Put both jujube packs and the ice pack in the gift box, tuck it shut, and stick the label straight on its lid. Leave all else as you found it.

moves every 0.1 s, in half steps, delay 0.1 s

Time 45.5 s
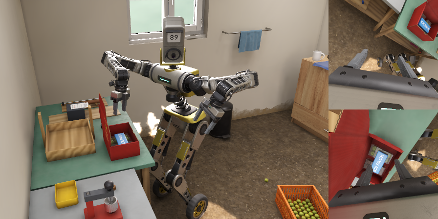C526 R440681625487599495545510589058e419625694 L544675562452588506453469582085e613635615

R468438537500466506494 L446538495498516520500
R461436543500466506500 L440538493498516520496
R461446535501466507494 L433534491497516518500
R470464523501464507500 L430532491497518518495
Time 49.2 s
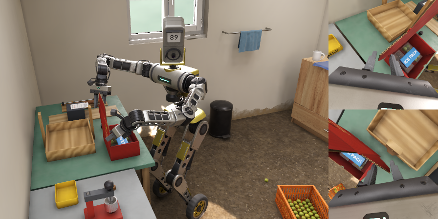C526 R410683635489594468406500533037e403640723 L437687562435567537549500587036e528669584

R507508499 L504506507
R515504503500500500494 L515502508500498500494e526506491
R519500505 L521498509
R521498503498500501494 L520498515500500500494
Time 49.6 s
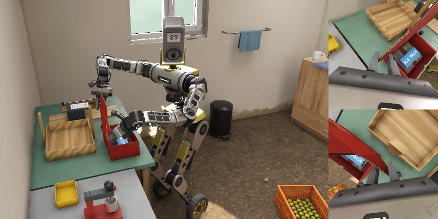C526 R412685635489594468406500534025e403640723 L439688563435567536549500587025e532670583

R521498500 L517500517
R522500498500500500494 L515500518500502500494
R522500495 L515500518
R519500495500502500495 L513500518500498500495
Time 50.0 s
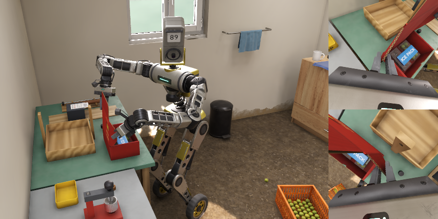C526 R417685635489594468406500533013e403639722 L442688567436567537549500587013e537673582

R517498496500514500500 L509498516500486500500
R515498496500526500497 L507498512500472500497
R515500493500534500500 L507498515500466500500
R510500494500538500500 L509500508500462500497
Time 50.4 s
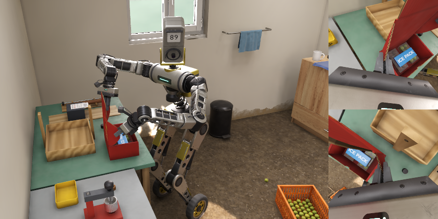C526 R420684633484594470412500547003e404637717 L444688571431567526535500594003e545675581

R510500494500540500497 L505500509500460500500
R509500492500540500500 L505502509501458502500
R512500493498540501500 L505502509500458503500
R514502491497540503504 L505502509501460504500
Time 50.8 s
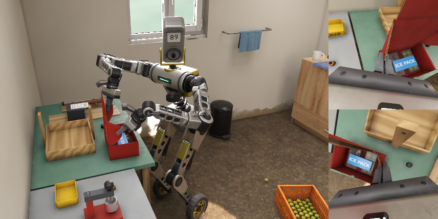C526 R423684632475594476429499570002e407635711 L445688574426567505508501600002e553676581

R514502491497538505500 L506504510500462506504
R514504491495536507500 L506506510499462508500
R516506491494534508500 L507506512498464510500e515506503
R516508491492534512500 L507508512497466513500
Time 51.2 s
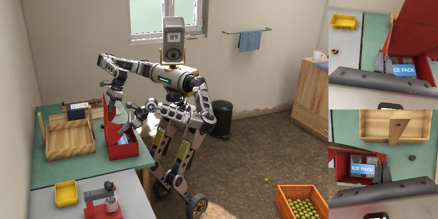C526 R426685630464591481450499587002e410632703 L446688578423562485481501598002e557678582

R519510492489530515500 L507510512496468517500
R520514496489526517500 L509512511497472521500
R522518498487518522500e524488467 L511516509495480525500
R523522502486512527500 L514518507492488528500
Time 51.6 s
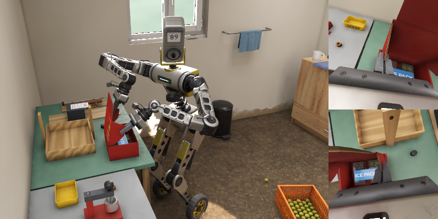C526 R430687629448583482467500595002e416630696 L448691580418547468462498593002e561685584

R522528505486506530500 L515520506489494530500
R522530508486500530500 L517522504487498532500
R522534508487498532500 L514524504487498532500
R519536507488498529500e542500454 L514526504486498530500
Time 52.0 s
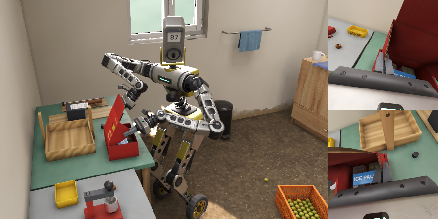C526 R434692630428565476470502595002e422629687 L451696582410522463461496592002e571695592

R515534506489498525500e546492459 L510524502487500524500
R511528504494496518500e535498468 L507520499489502517500
R505522503496496508500e517504483 L504512499492502509500
hold
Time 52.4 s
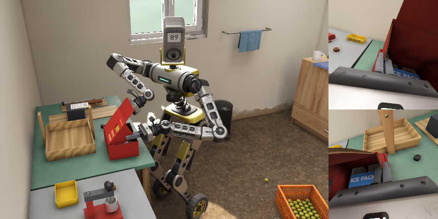C526 R436695631418550472468502595002e431628679 L453699582407504463463497593002e576705601

L499502498500498497500
hold
R499502498500500500500
hold
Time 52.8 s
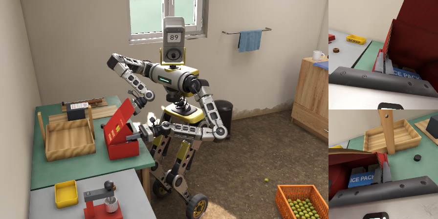C526 R436695631418549472469502595002e431628679 L453699583407504463463497593002e576705601

hold
hold
hold
R500500500500500500500
hold
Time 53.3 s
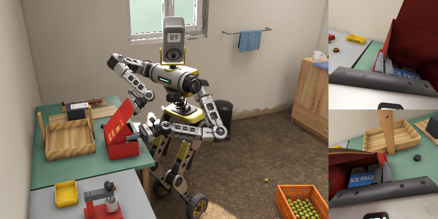C526 R436695631418550472469502595002e431628679 L453700582407505463463497593002e576705601

hold
hold
R500500500500500500500
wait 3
R500500500500500500512
hold
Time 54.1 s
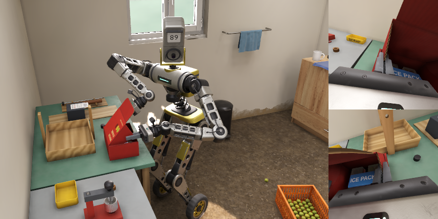C526 R436695631418550473469501595005e431628679 L453700582407505463463497593002e576704600

R501500502
R518494506497498497500e513482500
R539486512e530466496
R553472516497500497500e547454494
